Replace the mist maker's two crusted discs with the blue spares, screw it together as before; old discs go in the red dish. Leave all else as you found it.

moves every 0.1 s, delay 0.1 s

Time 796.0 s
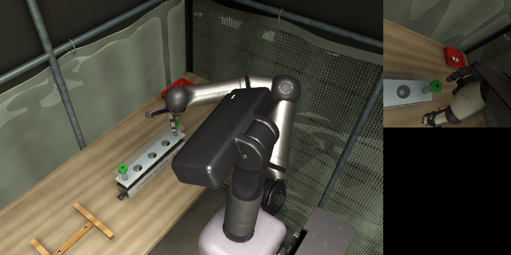C546 R482698452500600499478501598045t513500604i512578605m505536562r492534555e560645426

R500489481501444500500e529564518
R501491484501460501500
R500494489501478501500
R500497493500489500500
hold
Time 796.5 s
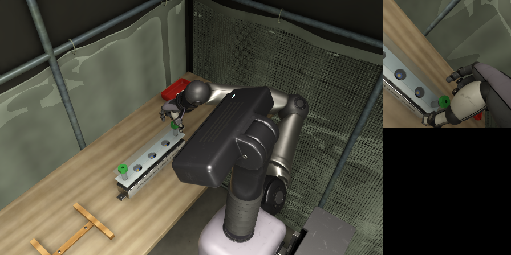C546 R482694446500600501424499565045t513500604i512578605m505536562r492534555e573668433

hold
hold
hold
hold
hold
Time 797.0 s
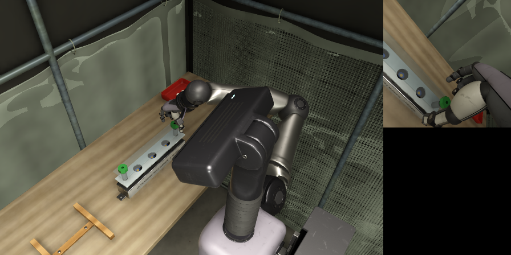C546 R482694446500600500422500563045t513500604i512578605m505536562r492534555e573669433

hold
hold
hold
hold
hold
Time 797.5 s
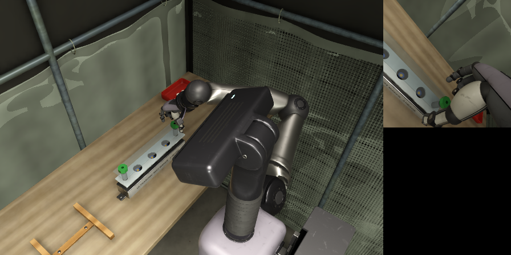C546 R482694446500600500422500563045t513500604i512578605m505536562r492534555e573669433

done
